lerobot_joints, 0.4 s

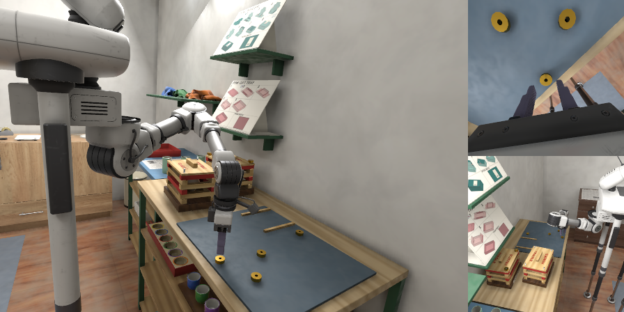R joints -34 108 100 140 86 70 -69, 499 -175 67, 0 1 -100, -57 -82 0, 41. Torso joints 646. Base. Camera 116 -753 490, 55 80 -21, 83 -55 9
{"j1.pos": -33.6, "j2.pos": 108.0, "j3.pos": 100.1, "j4.pos": 139.9, "j5.pos": 85.5, "j6.pos": 70.2, "j7.pos": -68.8, "grip.pos": 38, "t1.pos": 646.1, "forward.pos": 0.0, "left.pos": 0.0, "turn_left.pos": 0.0}

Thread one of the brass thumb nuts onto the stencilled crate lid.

{"j1.pos": -32.6, "j2.pos": 106.3, "j3.pos": 103.9, "j4.pos": 139.8, "j5.pos": 90.0, "j6.pos": 68.6, "j7.pos": -70.2, "grip.pos": 38, "t1.pos": 646.0, "forward.pos": -0.1, "left.pos": 0.0, "turn_left.pos": 0.0}
